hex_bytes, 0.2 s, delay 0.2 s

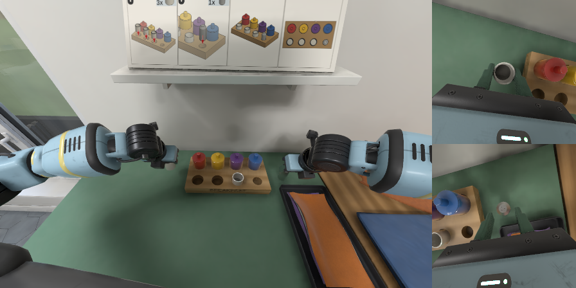R 273 427 335, 1 88 47, 100 0 -3, 46. L -182 422 371, 1 88 47, 100 0 -3, 41. Base. Head 8 42. Camera 507, 0 67 74, 100 0 0

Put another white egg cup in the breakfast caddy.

80080080080080080095277495179F800800800AB8800800800800800
